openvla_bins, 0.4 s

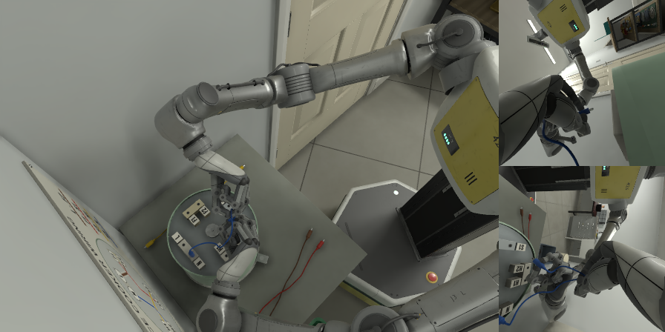R -46 109 780, -4 98 17, 100 5 -5, 0, tips 19 47 123, 19 58 125, 7 48 68, -11 47 60. L -44 127 876, -36 -80 48, -83 50 23, 0, tips 18 -40 122, 19 -62 123, 7 -49 68, -12 -47 60. Base. Camera 1820, -2 -45 -90

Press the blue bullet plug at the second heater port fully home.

126 130 132 128 131 134 0 128 128 128 128 128 128 128 128 128 128 128 128 128 134 129 117 120 123 1 128 128 128 128 128 128 128 128 128 128 128 128 128 128 128
